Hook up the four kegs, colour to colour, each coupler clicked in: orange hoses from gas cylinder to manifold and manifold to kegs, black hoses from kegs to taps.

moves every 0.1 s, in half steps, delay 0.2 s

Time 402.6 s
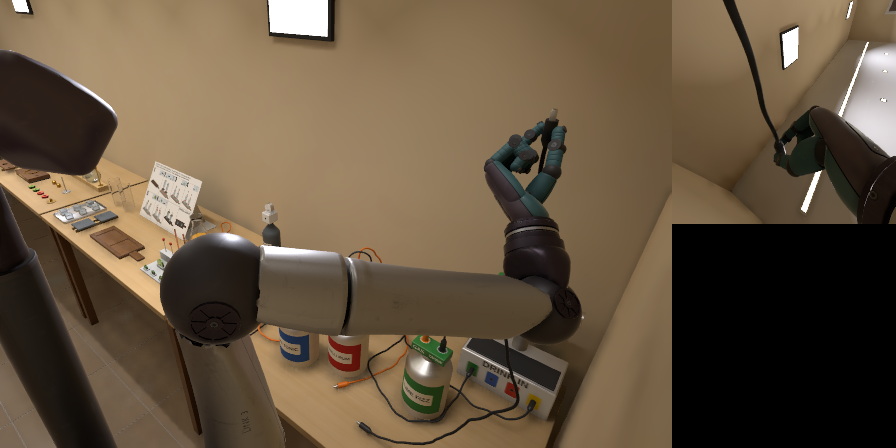C529 R566532381552423538441500581003t514535624i516560626m507545563r490544555l478542550e469552323

hold
hold
hold
R515518511
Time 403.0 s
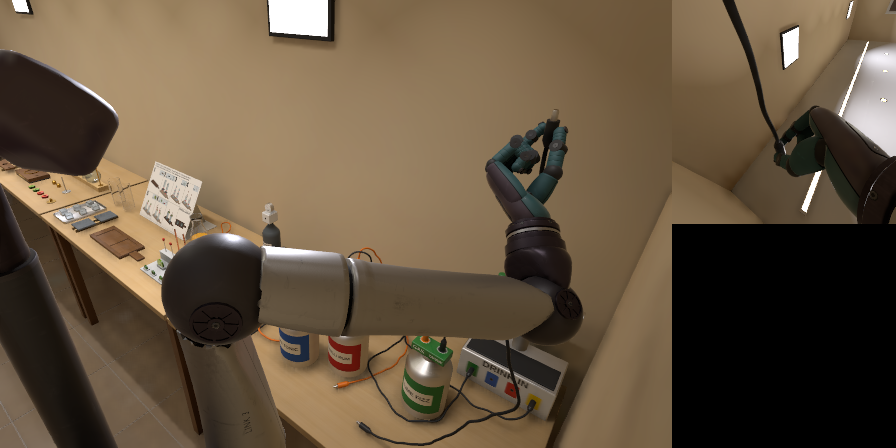C529 R567532381552423538441500581003t514535624i516560626m507545563r490544555l478542550e469552323

R530538525
R548572543
R556598554
R556622562
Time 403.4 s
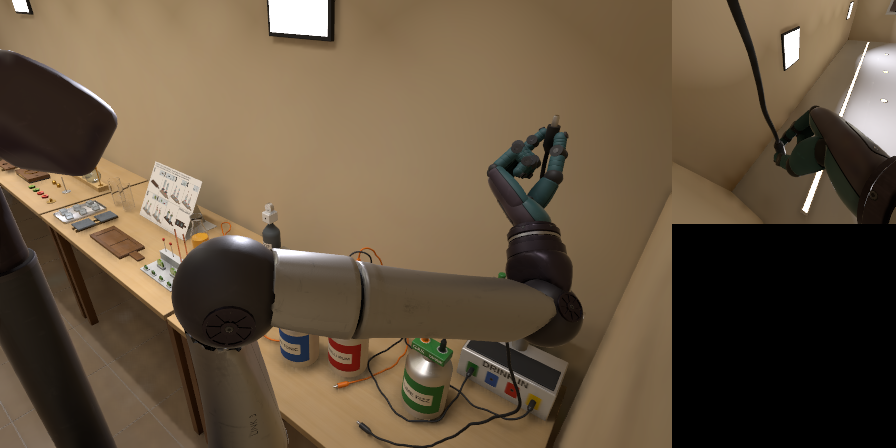C529 R569536383552423538441500581003t514535624i516560626m507545563r490544555l478542550e472552322

R552638563
R545646562494502501500t502518494i503482494
R540652557486506501500t503521492i504479492
R535654552478510501500t503524491i504476490
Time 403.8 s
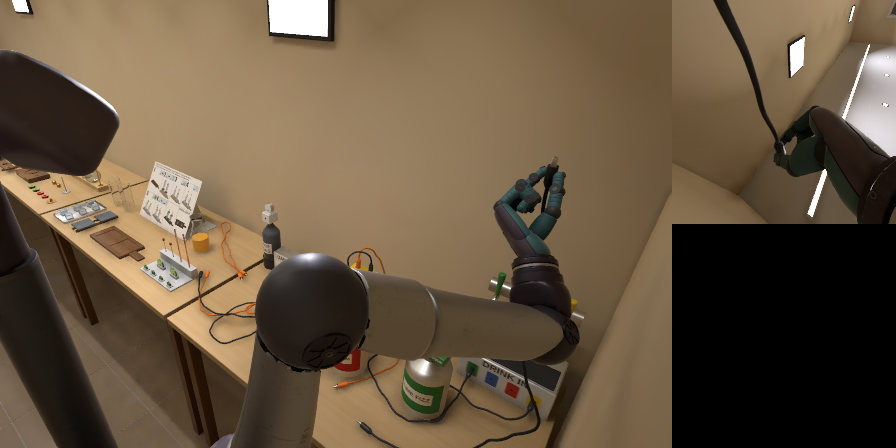C529 R579559394552423538442500581003t514535624i516560626m507545563r490544555l478542550e495556318

R532656547472512502500t504527489i503473488
R529656543466514503500t506529488i502471486
R526656538462516506500t507531486i505468485
R525654534456518507500t508531486
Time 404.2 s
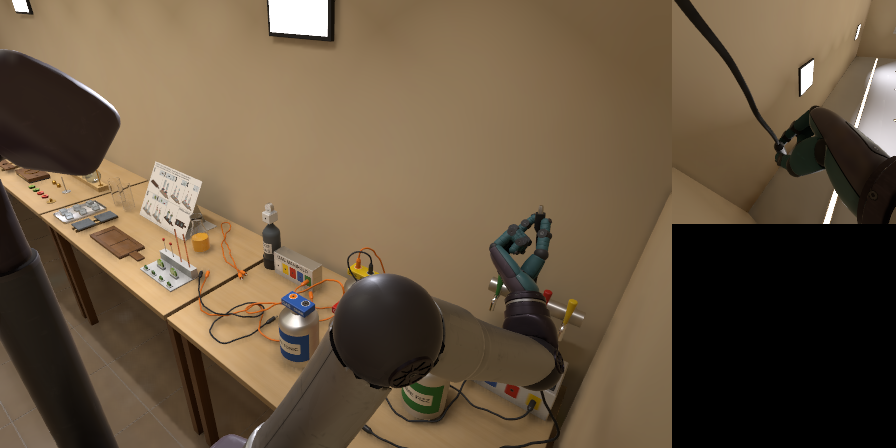C529 R586584403555429544447511584002t512536624i517559626m507545563r490544555l478542550e510561319

R523654532455518507500i505469485
R524652528453520510500
R524652528451520512500
R523652524449522512500
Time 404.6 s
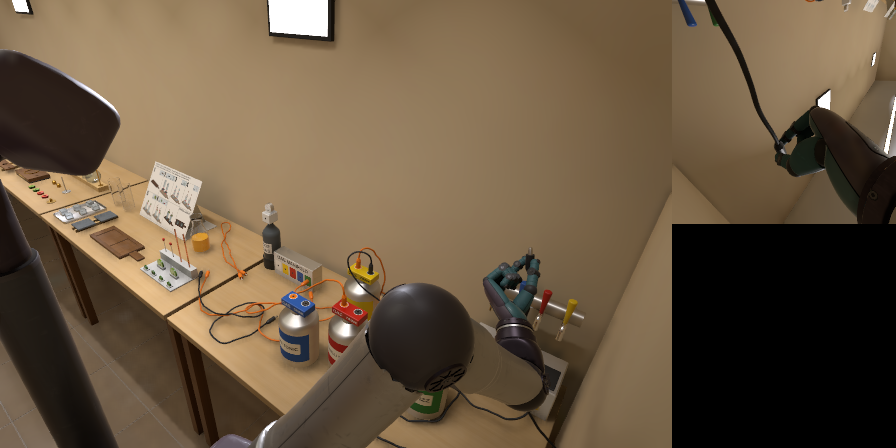C529 R590607408561441553454527584002t512536624i516559626m507545563r490544555l478542550e516565322

R523652522450522514500
R523650522448522517500
R523648522449524519500
R523648522447524521500
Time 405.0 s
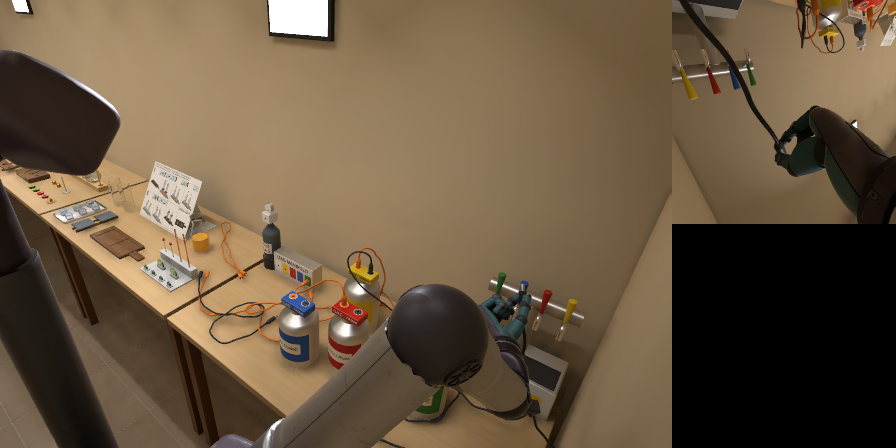C529 R595636413573464558462549578002t512536624i516559626m507545563r490544555l478542550e523569327

R523646522448524523500
R523646522448524525500t509531486
R523646524450524527500
R526646525451524529500
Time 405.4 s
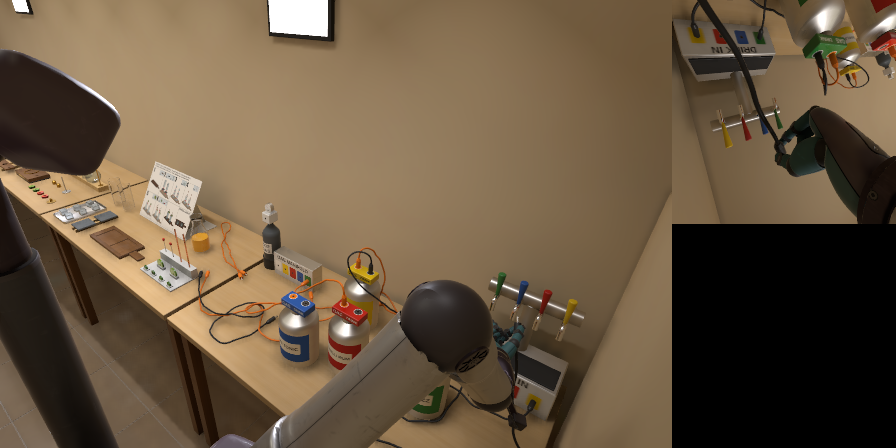C529 R600661417583490555464566566002t513536624i516559626m507545563r490544555l478542550e527574336

R528646527453524530500
R531646530453524530500
R531646532457524529500
R532648536459522529500
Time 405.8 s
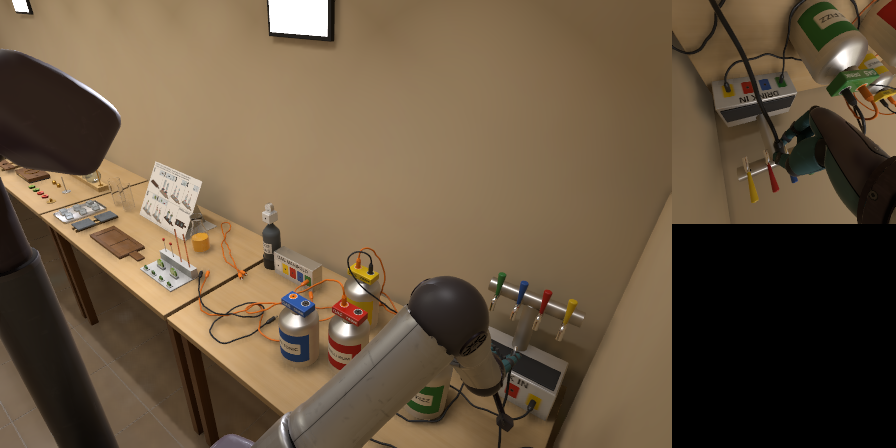C529 R605686421589517542461576552002t516535625i516559626m507545563r490544555l478542550e532583349

R534650538465520528500
R539650541470516524500
R539650541476514521500t504532486
R539638539
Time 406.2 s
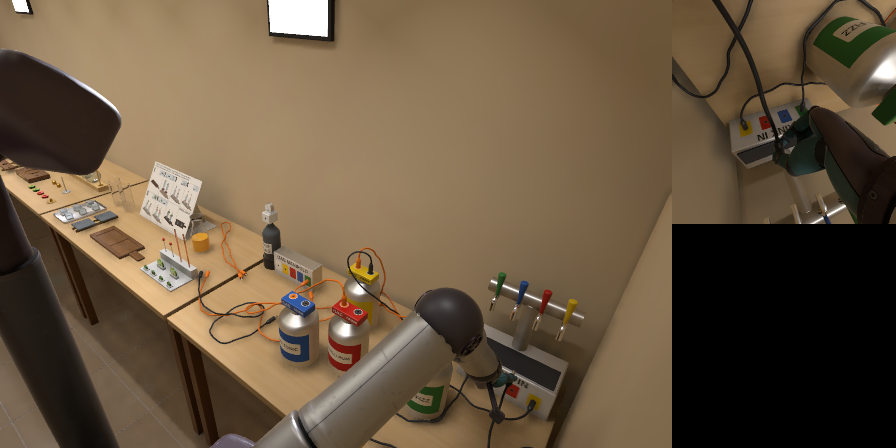C529 R610708426589536528455579542002t516535625i516559626m507545563r490544555l478542550e537596359

R532622534
R526596527498502502500
R519572521
R511542514
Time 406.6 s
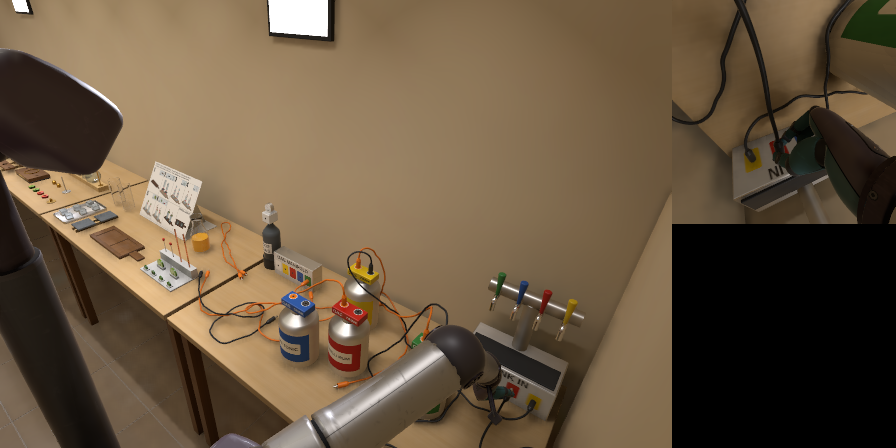C529 R616731432587545520451579537002t516535625i516559626m507545563r490544555l478542550e544620366

Rt503528488i505471487
R500506502t501520493i503479492m500500499
Rt501516495i502484494
hold
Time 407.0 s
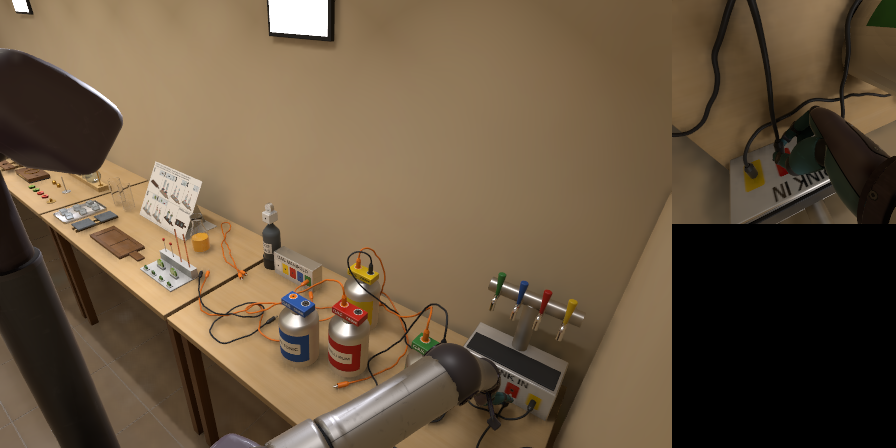C529 R618738434587545520451579537002t516535625i516560626m507545563r490544555l478542550e545632367

R500498498
hold
hold
hold
hold
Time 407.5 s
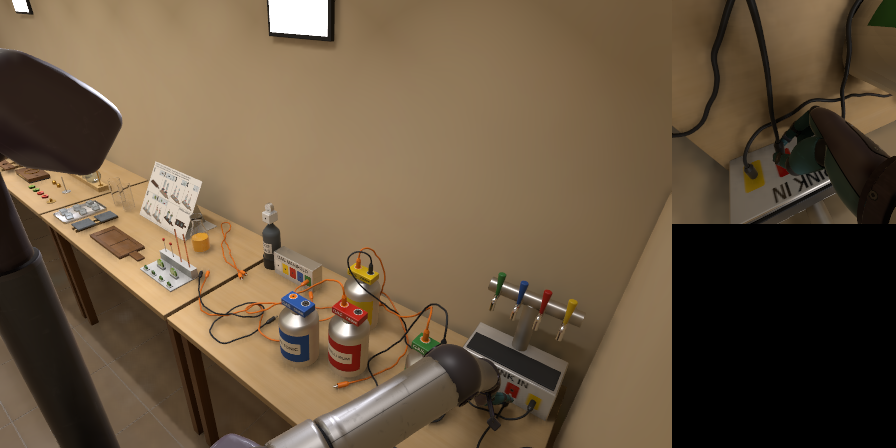C529 R619739434587545520451579537003t515535625i515560626m507545562r490544555l478542550e545632367

Ri503482494
R500498502
R503496505500498500500
R506496509
R506496511498498500500
R506498511498498500500
R506496511
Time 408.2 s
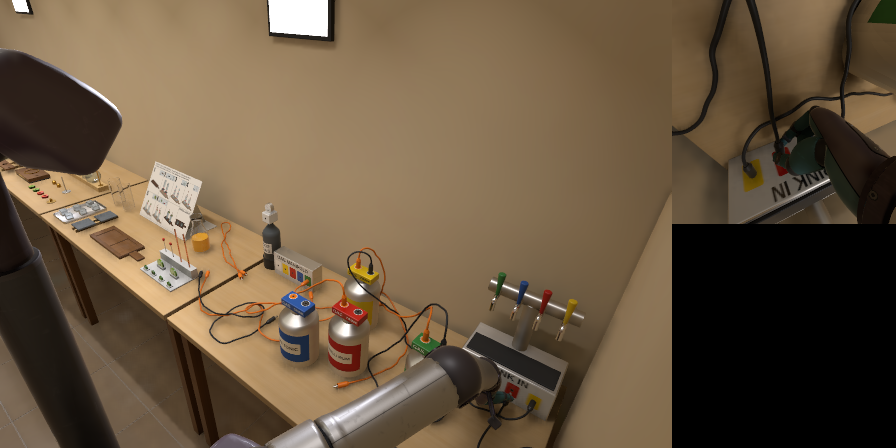C529 R619738435587545521451579537003t515535625i515560626m507545562r490544555l478542550e546633367

R508498511
R508498511
R508498511
R508496509
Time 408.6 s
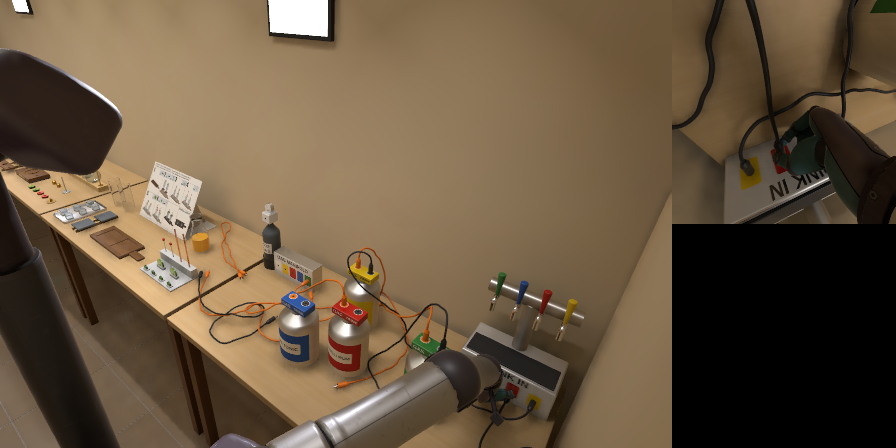C529 R621738437587545521450579536003t515535625i515560626m507545562r490544555l478542550e546636367

R508494511
R509494513t502519493i504480492m500500501
R511494514t502522492i504477491
R511494512t502525490i504474489
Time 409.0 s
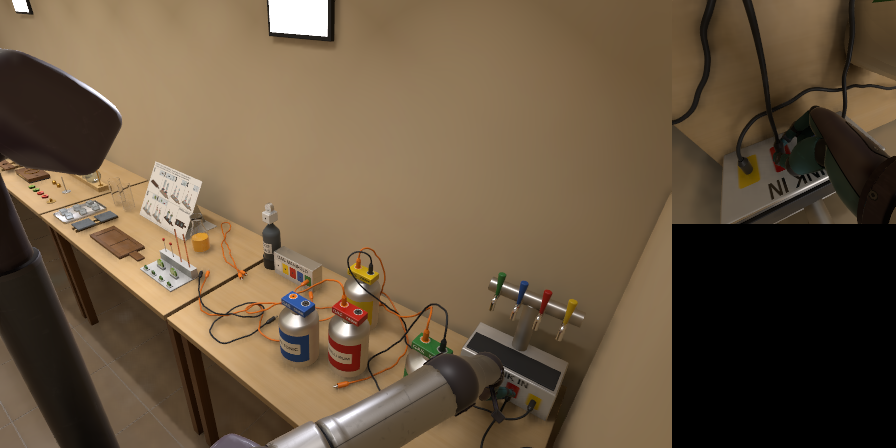C529 R622738439587546521450579536003t515535625i515560626m507545562r490544555l478542550e546639367

R513494514t502528488i504471487
R513494516t502531486i505468484
R515494515t502532485i505467483
hold
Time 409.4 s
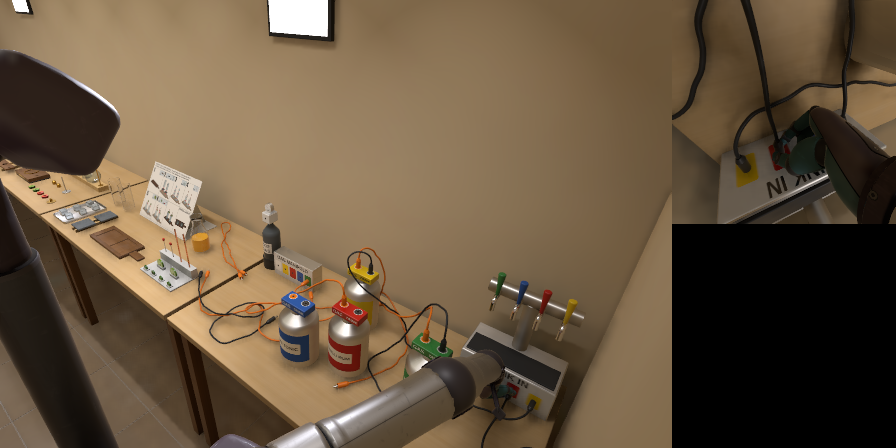C529 R623738440586546520450579535002t517535625i517559626m507545563r490544555l478542550e545641368

hold
hold
hold
R505494505t501522492i503477491
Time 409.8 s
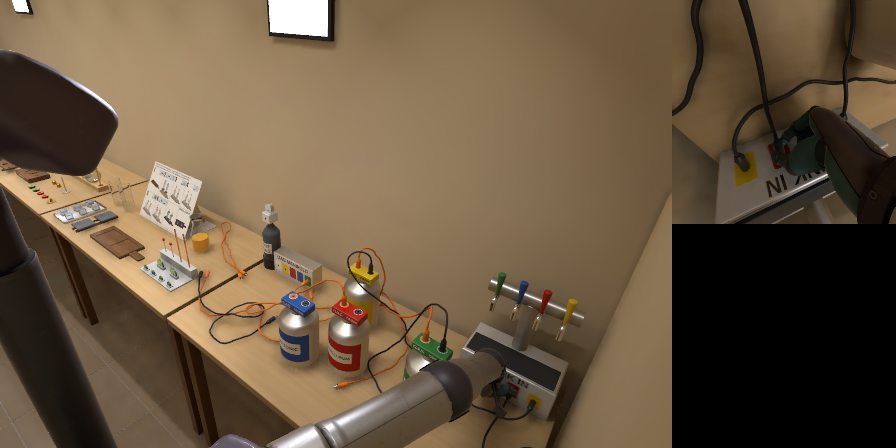C529 R624738441586546520450579535002t517535625i517559626m507545563r490544555l478542550e545644368

R502494502t500505499i500494499
R500494498t500499500i500502500
R497494495t500496500i501503500e510494488
R494496489t498494499i500506499m500500501r500499501l500500501e507488486
R489492484t497493499m500498504r500498504l500499504e509480486
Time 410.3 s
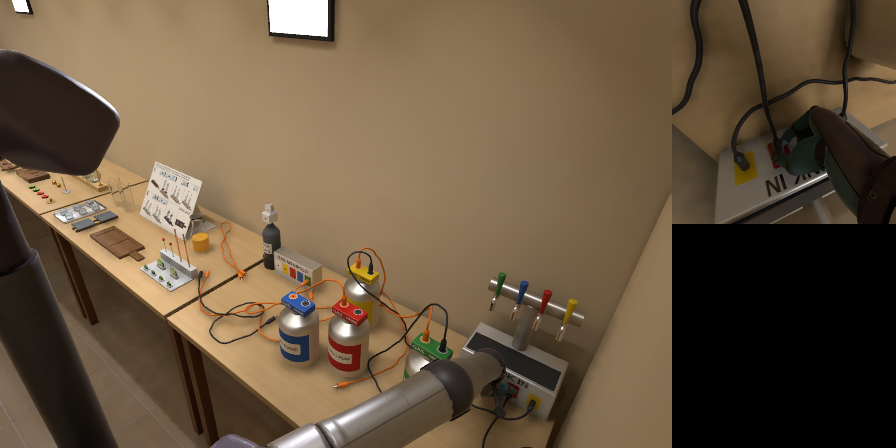C529 R624738442587546521450579536004t518534625i516561627m507545563r490544555l478542550e545643368

R474478483t498496500i499503499m500497505r500496505l501497504
R457462480m500498508r500498506l500499504
R443434471t499501500i499499499m499500506r500499503
R434410456r500500502l500500502
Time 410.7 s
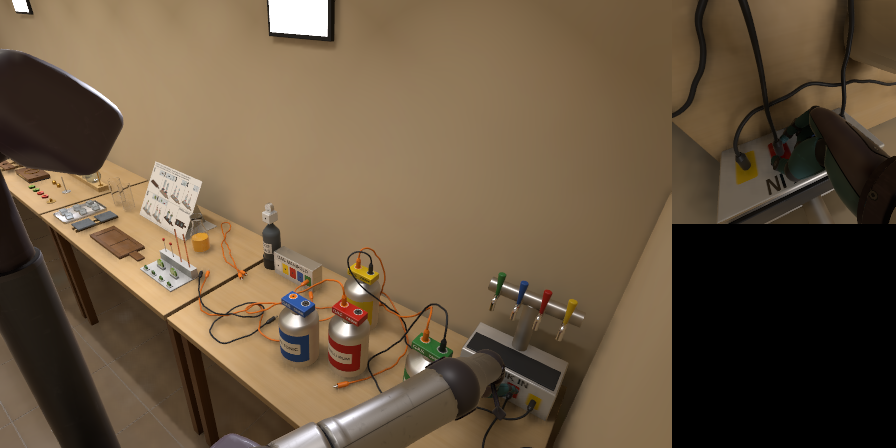C529 R622737440587545521450579536012t516528624i516566626m507543566r490541559l478540554e546639366

R433390442i500499500m500501503r500500502l501500502
R435378434
R442370428r500500502l500500502
R448366425r500500502l500500502
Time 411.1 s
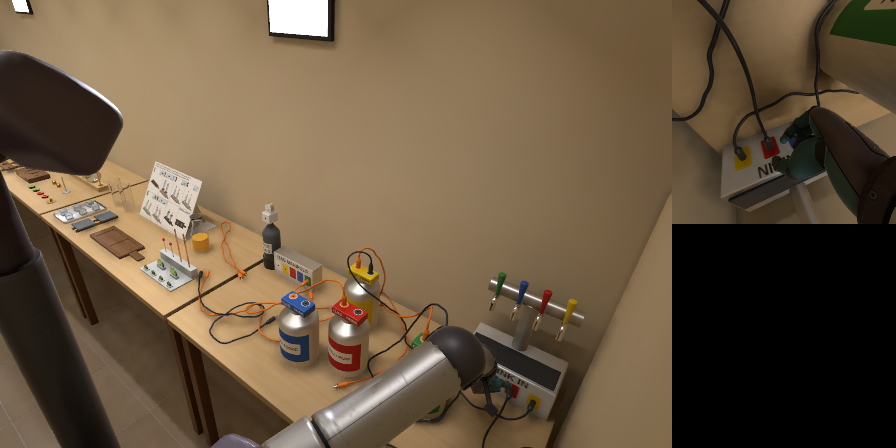C529 R613725434587545521450579536011t515528624i515566625m506543572r490540563l478540556e543617365

R451366422r500500502
R452364424e449378421
R454364424r500500501l501499501e445388413
R454364426
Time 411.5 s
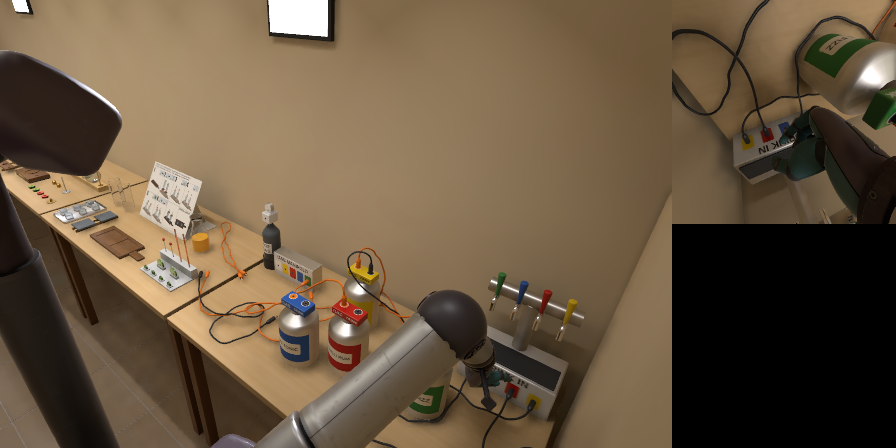C529 R604704423587545521450579536011t515529624i515566625m507543574r490540565l478540559e536593356

R454366426
R454364426
R452364426
R452366426e424436389
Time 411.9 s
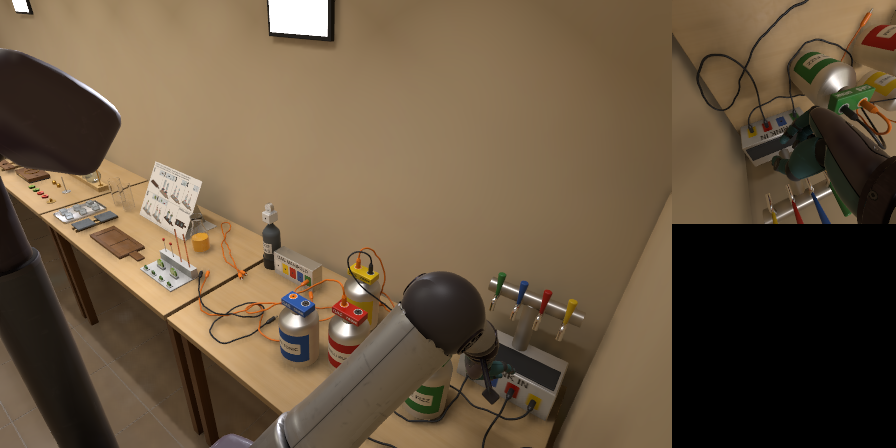C529 R596682411587545521450579536011t515529624i515566625m507543574r490540566l479539560e527575341

R454378434e429452394
R457394441e439466404
R466416454e451478422
R475436466e460484445
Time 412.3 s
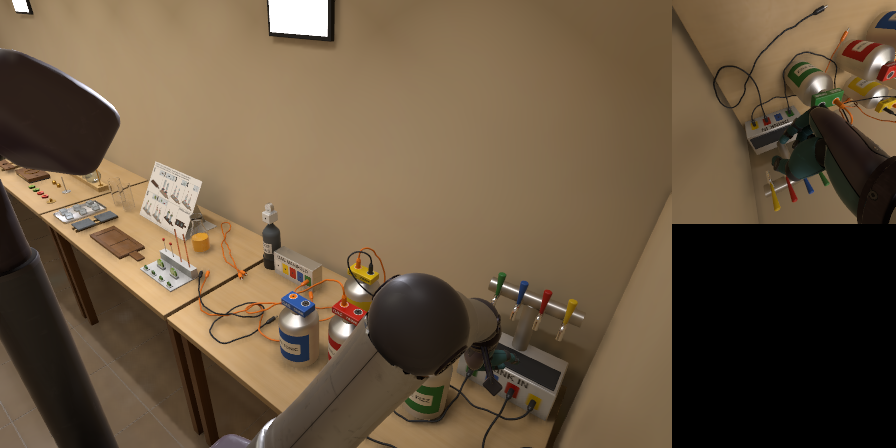C529 R588661399587545521450579536011t515529624i515565625m507543574r490540566l479539560e514564323

R486458480
R492478489
hold
hold
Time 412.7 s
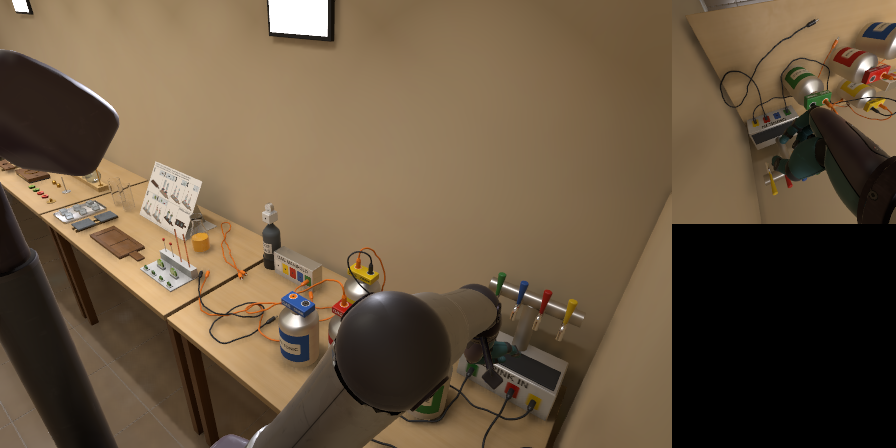C529 R584649393587545521450579536011t515529624i515566625m507543574r490540566l479539560e507561313

hold
hold
B500504500
B501510500
B502517500
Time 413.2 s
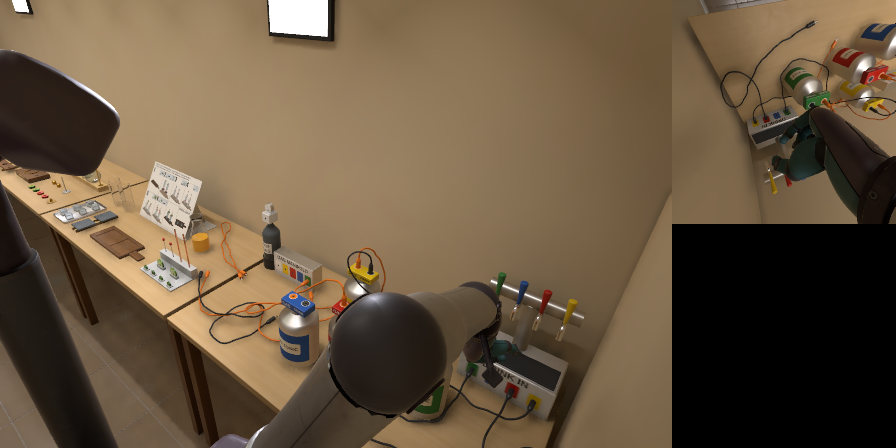C529 R583649393587545521450579536011t515529624i515566625m507543574r490540566l479539560e506560313

B502524500
B502531500
B503537500
B504543500
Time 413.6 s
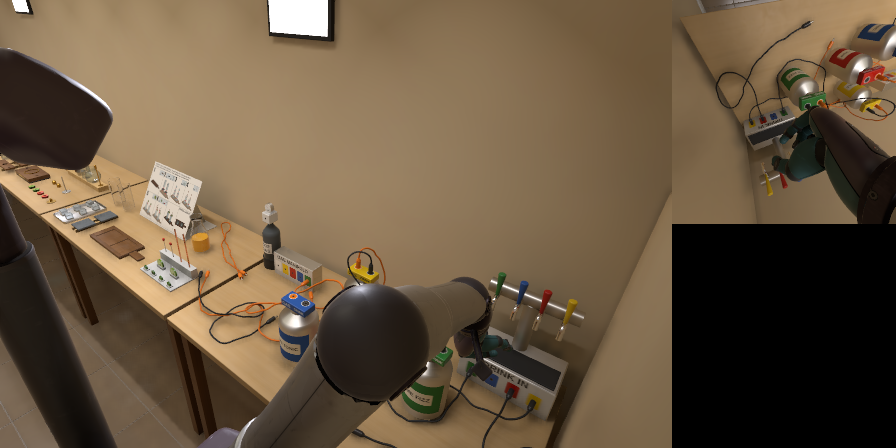C529 R578649398587545521450579536011t515529624i515565625m507543574r490540566l479539560e499560320

B504548500
B505554500
B505558500
B505563500
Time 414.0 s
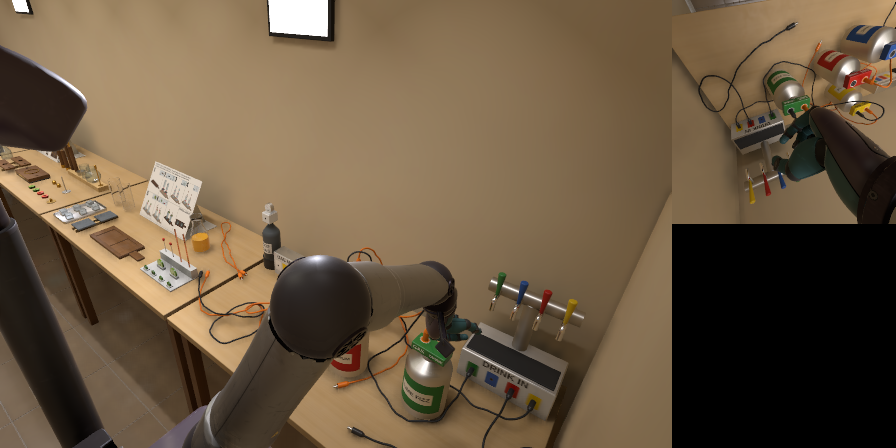C529 R567649409587545521450579536011t515529624i515566625m507543574r490540566l479539560e489560329

B506566500
B506569500
B506572500
B506574500
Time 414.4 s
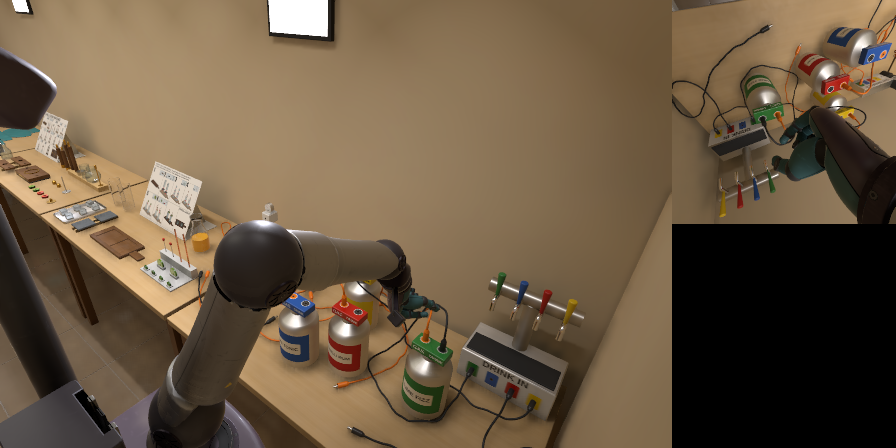C529 R548648428587545521450579536011t515529624i515566625m507543574r490540566l479539560e471560348

B507575500
B507575500
B507574500
B506573500
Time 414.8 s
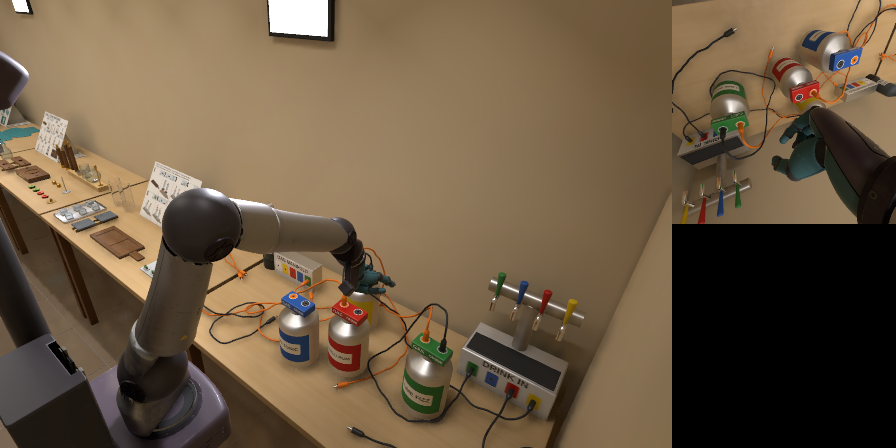C529 R523648452587545521450579536011t515529624i515566625m507543574r490540566l479539560e443560375

B506572500
B506570500
B506567500
B505564500
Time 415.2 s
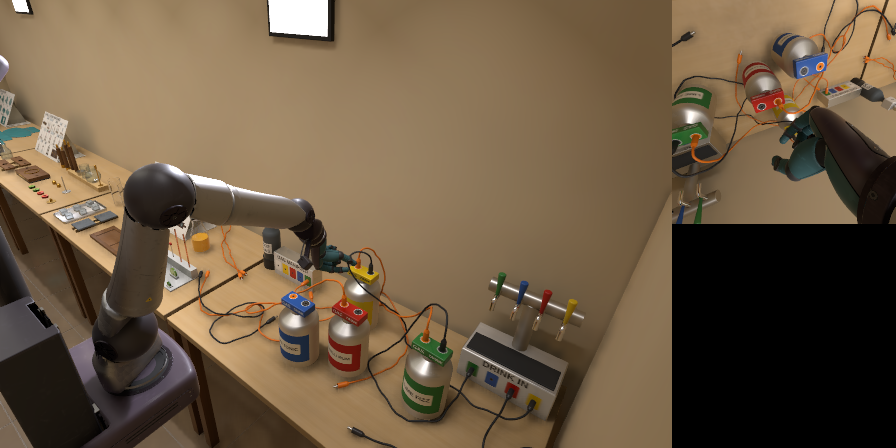C529 R504649471587545521450579536011t515529624i515566625m507543574r490540566l479539560e427560391

B505559500
B505554500
B504549500
B504544500
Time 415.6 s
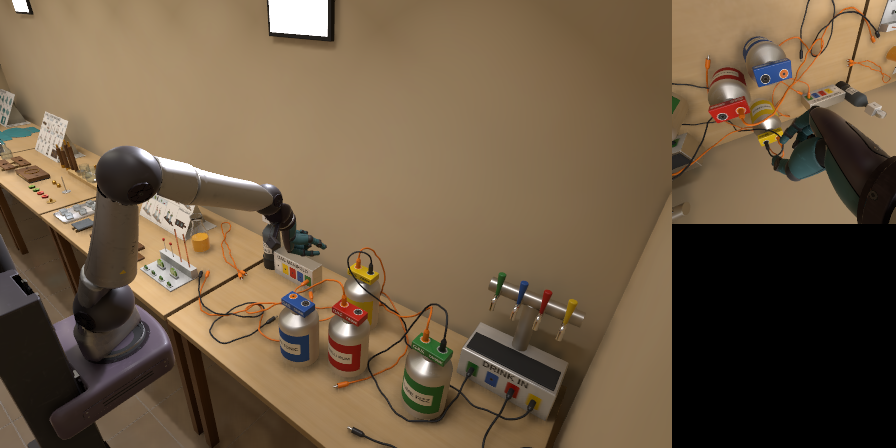C529 R484648491587545521450579536011t515529624i515566625m507543574r490540566l479539560e407560410

B503538500
B503532500
B502525500
R501498496 B502518500
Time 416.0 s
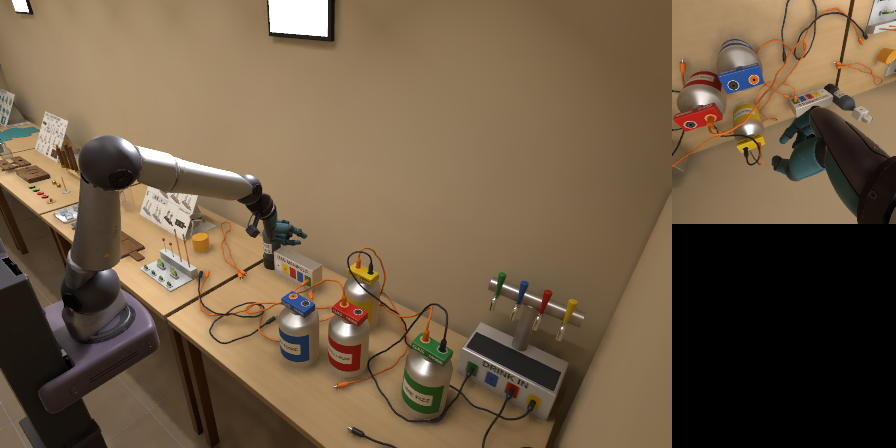C529 R469648505587545521450579536011t515529624i515566625m507543574r490540566l479539560e391560426

B501511500
hold
hold
hold
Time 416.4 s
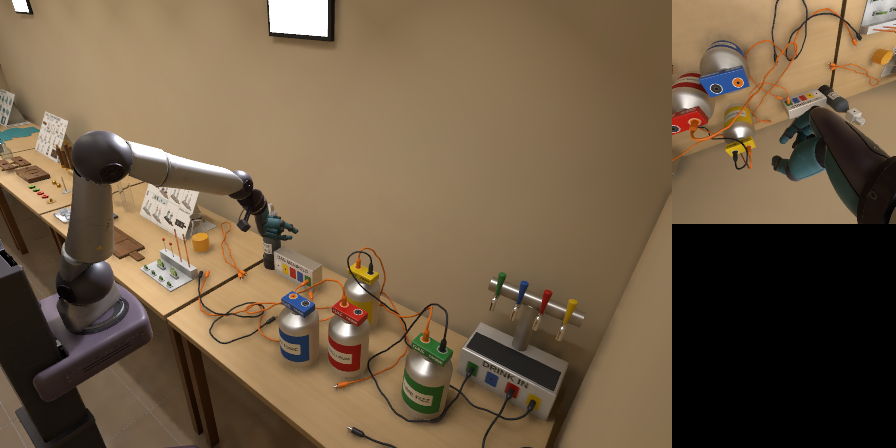C529 R464648510587545521450579536011t515529624i515566625m507543574r490540566l479539560e387560430

hold
hold
R496498503
R488500523499500496500
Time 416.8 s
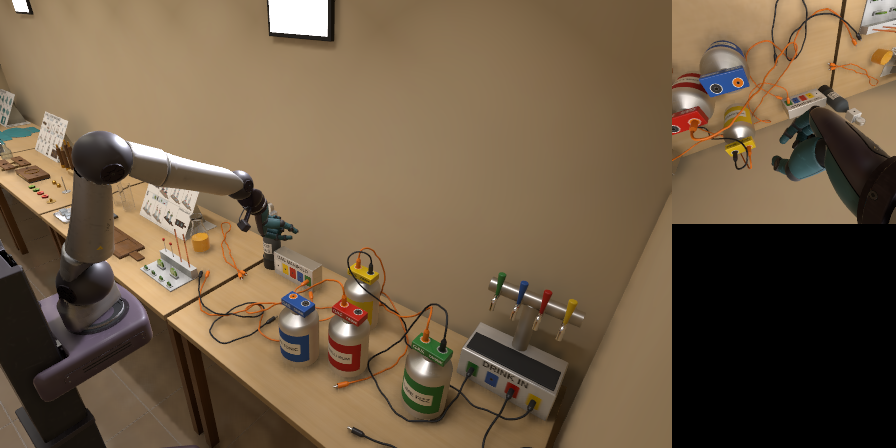C529 R465648510587545521450579536011t515529624i515566625m507543574r490540566l479539560e388560430

R479504549497500495500
R468520584494502489500
R459540610491502487500
R456568623491502486500
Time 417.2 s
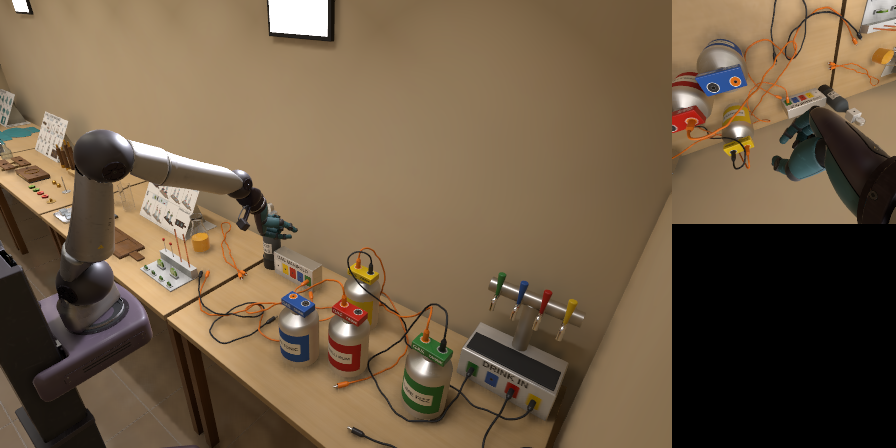C529 R464649513587544521451580536011t515529624i515565625m507543574r490540566l479539560e388560432

R456590623491502486500
R460610614491500486500
R464624605493500485500
R470636592493500487500e532576647
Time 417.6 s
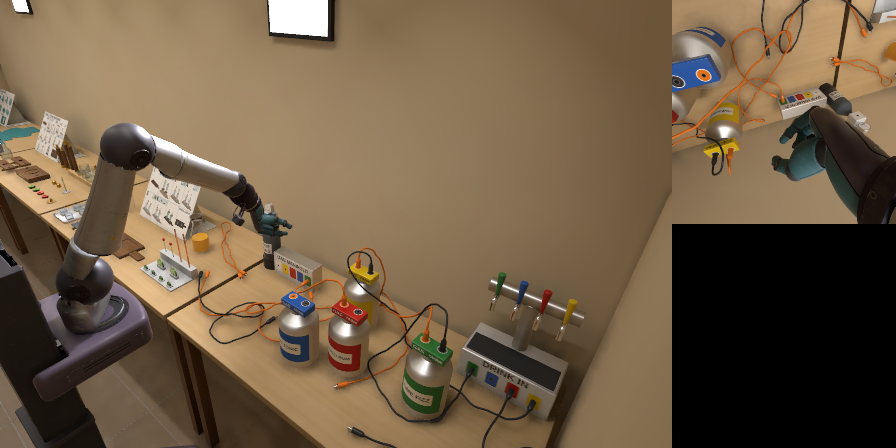C529 R458658531590539517457585532011t515529624i515565625m507543574r490540566l479539560e391562451

R474644583494500489500
R482652573494500491500
R487656566496500491500
R494660558496500491500
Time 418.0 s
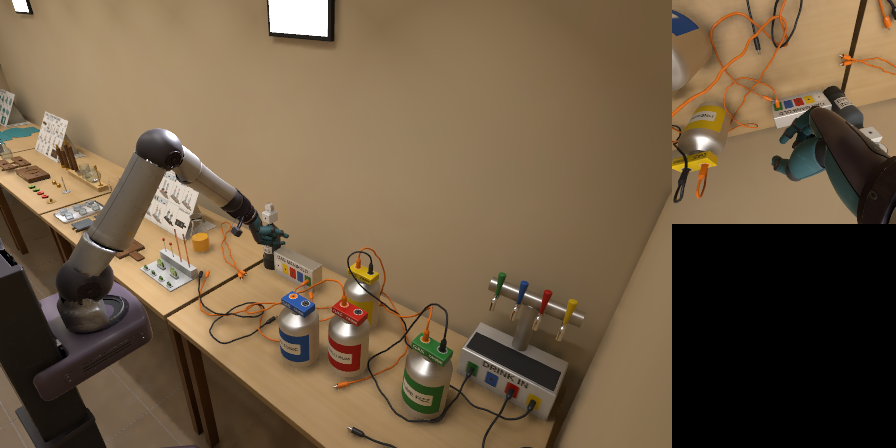C529 R453681549593533515464589528011t515529624i515565625m507543574r490540566l479539560e398577480

R498662551496500493500
R507664545497500495500
R516662538497500495500
R524648530
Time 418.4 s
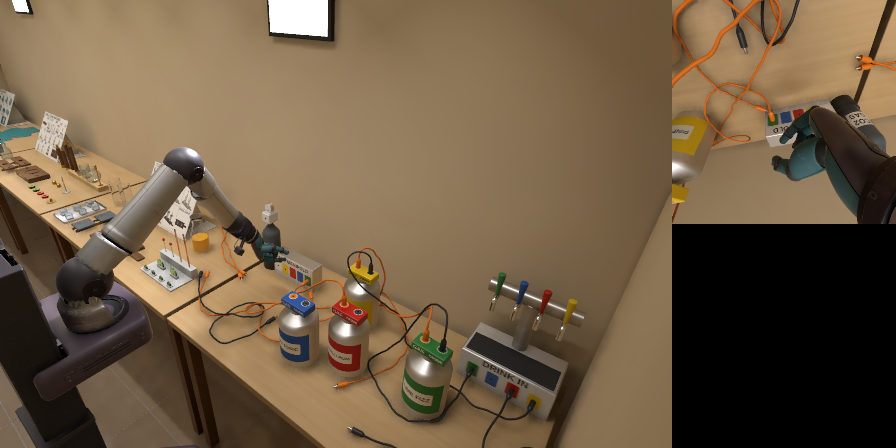C529 R452703558595529514468591526011t515529624i515565625m507543574r490540566l479539560e400592495

R531628522497500496500
R536598515
R537570509
R527540503
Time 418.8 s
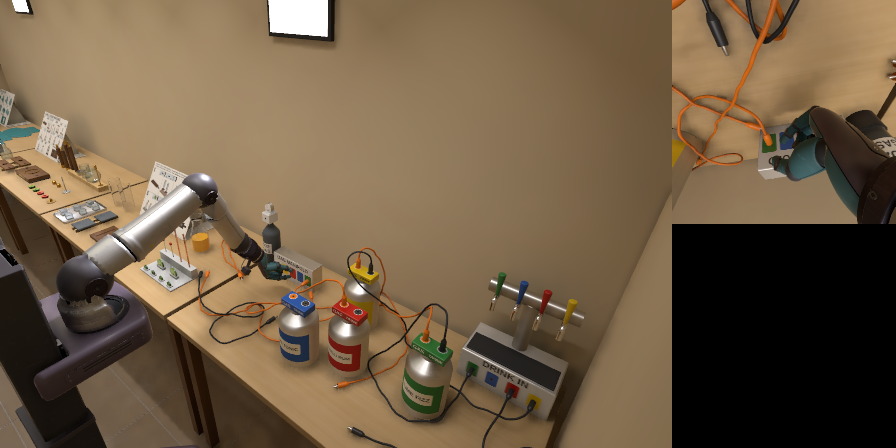C529 R455727565596526513471593524011t515529624i515565625m507543574r490540566l479539560e403614506

hold
R505506497
hold
hold
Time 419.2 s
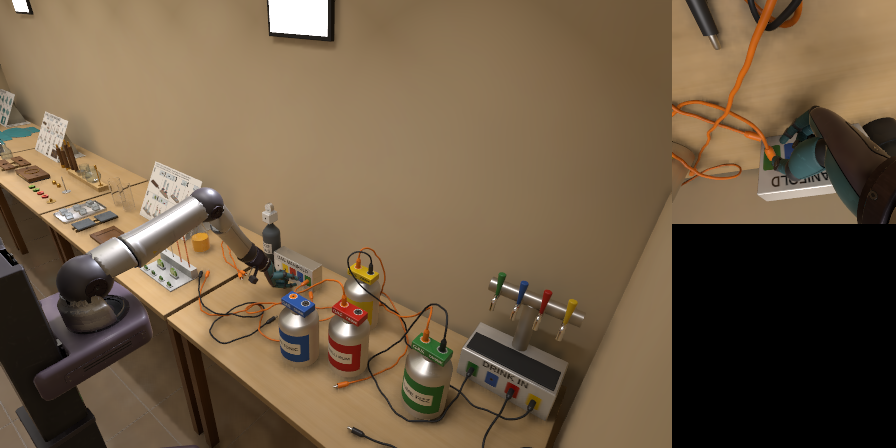C529 R460737566596526513471593523011t515529624i515565625m507543574r490540566l479539560e405624507

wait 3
R501498496
hold
hold
R510500498
